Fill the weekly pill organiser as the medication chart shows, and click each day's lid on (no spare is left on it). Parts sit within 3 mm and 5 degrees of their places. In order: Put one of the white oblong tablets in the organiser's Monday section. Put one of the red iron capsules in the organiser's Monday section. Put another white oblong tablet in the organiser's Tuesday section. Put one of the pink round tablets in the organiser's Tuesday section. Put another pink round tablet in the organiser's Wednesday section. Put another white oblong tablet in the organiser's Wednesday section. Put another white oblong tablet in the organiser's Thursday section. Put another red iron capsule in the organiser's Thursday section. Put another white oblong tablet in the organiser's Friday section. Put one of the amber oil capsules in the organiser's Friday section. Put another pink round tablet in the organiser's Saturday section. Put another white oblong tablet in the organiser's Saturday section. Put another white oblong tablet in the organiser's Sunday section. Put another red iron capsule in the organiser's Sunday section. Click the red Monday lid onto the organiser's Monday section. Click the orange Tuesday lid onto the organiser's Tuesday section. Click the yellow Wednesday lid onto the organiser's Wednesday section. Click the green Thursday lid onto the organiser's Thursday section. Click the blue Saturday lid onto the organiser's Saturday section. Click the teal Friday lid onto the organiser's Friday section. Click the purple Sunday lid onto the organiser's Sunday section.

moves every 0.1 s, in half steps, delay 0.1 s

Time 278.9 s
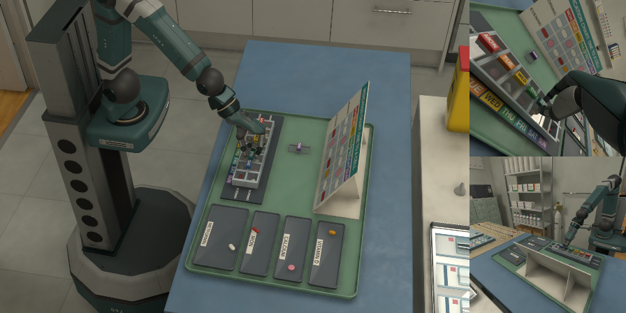C545 R503806559495596474597498475002t515536624i515561625m507544569e414709618

Rt500503499
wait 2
Rt500501500i500498500
Rt501500500i500501500
R500498500t500498500i500502500
Rt500496500i500504500
hold
Rt501495500i500501500m500500501
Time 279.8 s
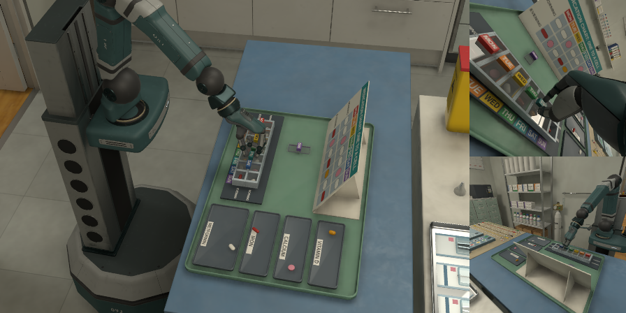C545 R503806559495596474597498475007t514532624i516564625m507544569e414709618

Ri500501500m500500502
Rt501497500m500499503
R502492501m500499503
R506480502m499500502
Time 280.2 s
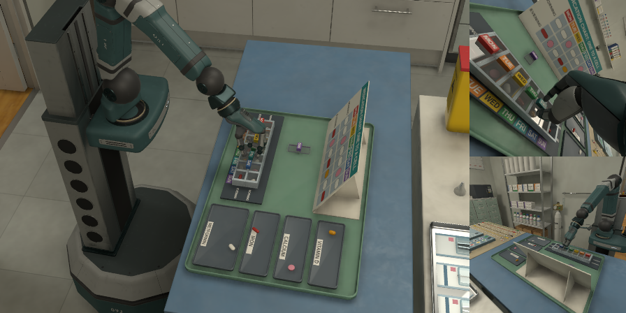C545 R503806559495596474597498475010t515529624i516565625m507543571e414709618

R518474507503498500500m499500502
R534480513506498500500
R550494519507498498500m500501502
R564504524507498498500
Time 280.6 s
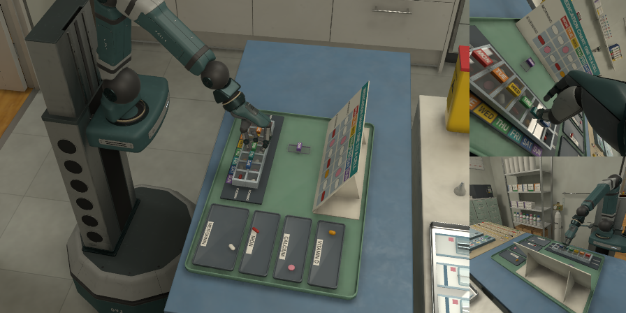C545 R509801561496597476597498476011t515529624i516565625m506543573e415709617

R571512528510498498500
R573514529510498498500
R569512528510500498500
R563510525508500499500
